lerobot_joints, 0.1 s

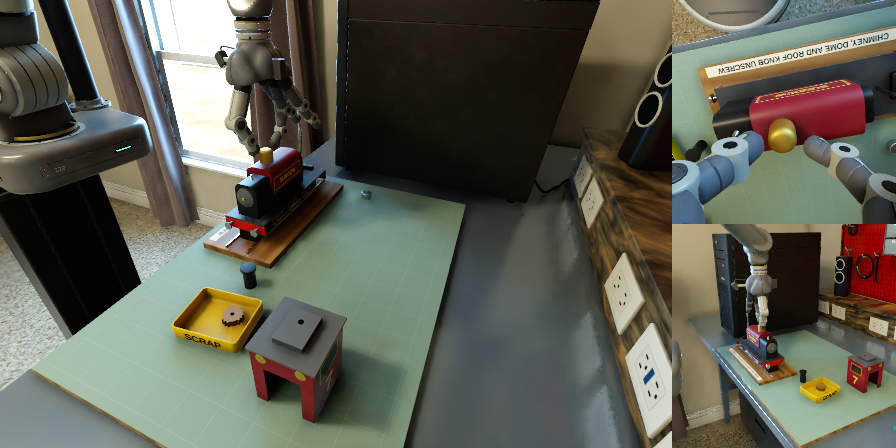R joints -18 11 11 114 -20 64 -72, 466 216 209, 0 1 -100, 9 100 1, 34, tips 0 -30 176, 30 121 160, 0 28 178, -30 122 159. Torso joints 773. Base. Camera 938 -273 456, -44 71 -55, 84 54 2
{"j1.pos": -17.6, "j2.pos": 11.4, "j3.pos": 11.2, "j4.pos": 114.0, "j5.pos": -19.6, "j6.pos": 63.9, "j7.pos": -72.0, "grip.pos": 22, "thumb_x.pos": 0.0, "thumb_y.pos": -29.8, "thumb_z.pos": 175.6, "index_x.pos": 30.3, "index_y.pos": 121.2, "index_z.pos": 160.2, "middle_x.pos": 0.0, "middle_y.pos": 27.7, "middle_z.pos": 177.7, "ring_x.pos": -30.3, "ring_y.pos": 121.9, "ring_z.pos": 159.5, "t1.pos": 772.5, "forward.pos": 0.0, "left.pos": 0.0, "turn_left.pos": 0.0}

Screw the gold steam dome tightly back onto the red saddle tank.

{"j1.pos": -15.1, "j2.pos": 11.6, "j3.pos": 14.2, "j4.pos": 113.9, "j5.pos": -20.9, "j6.pos": 64.0, "j7.pos": -94.9, "grip.pos": 23, "thumb_x.pos": 0.0, "thumb_y.pos": -29.8, "thumb_z.pos": 175.6, "index_x.pos": 30.3, "index_y.pos": 124.2, "index_z.pos": 157.2, "middle_x.pos": 0.0, "middle_y.pos": 27.8, "middle_z.pos": 177.7, "ring_x.pos": -30.3, "ring_y.pos": 125.3, "ring_z.pos": 156.1, "t1.pos": 772.5, "forward.pos": 0.1, "left.pos": 0.0, "turn_left.pos": 0.0}
